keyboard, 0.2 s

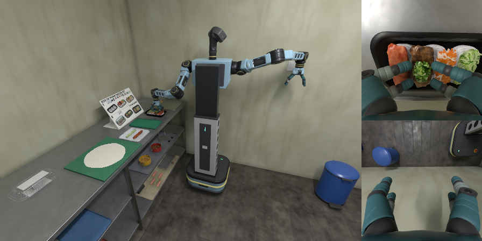R 941 442 1458, 0 100 0, -93 0 37, 112, tips 19 -66 131, 19 66 131, -19 66 131, -19 -66 131. L -283 744 1683, 0 100 0, -93 0 37, 30, tips 19 23 109, 19 -23 109, -19 -23 109, -19 23 109. Base. Camera 1576, -2 45 89, 100 5 0

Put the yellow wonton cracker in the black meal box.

L> r12
